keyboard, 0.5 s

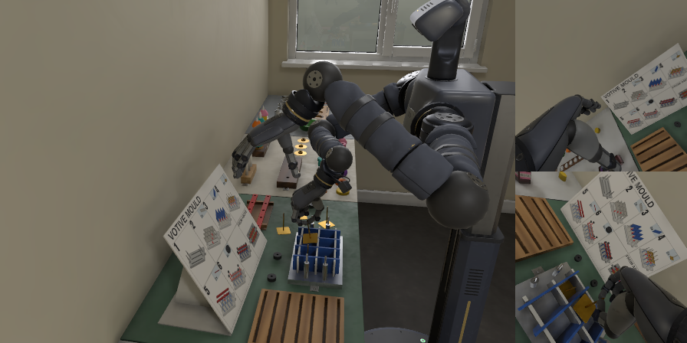R 139 688 1144, 9 99 12, -98 11 -17, 0, tips 17 37 106, 19 52 108, 7 44 64, -10 42 57, -22 41 52. L 18 386 860, 0 100 0, 98 0 -17, 96, tips 15 12 123, 21 -106 124, 4 -106 125, -13 -107 122, -28 -104 102. Base. Camera 813, 0 41 91, 100 1 0

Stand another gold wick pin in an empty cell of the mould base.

R> a4 f6 s3 e2
